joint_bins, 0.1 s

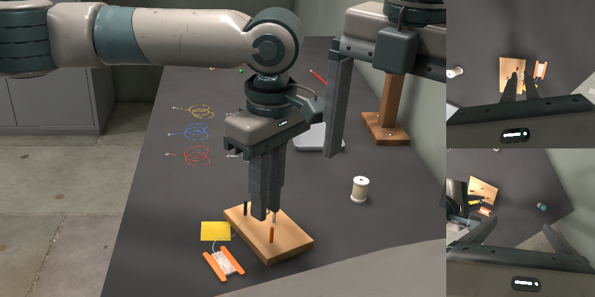R joints 92 33 -71 82 -92 110 -131, 683 -236 249, 0 0 -100, 0 -100 0, 128. L joints 85 2 -84 62 82 -92 -33, 705 -53 88, 1 0 -100, -100 5 -1, 19. Torso joints 619. Camera 240 -421 531, 62 61 -50, 70 -71 0

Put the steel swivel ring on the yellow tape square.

128 128 128 128 128 128 128 255 129 138 128 143 130 127 147 31 128
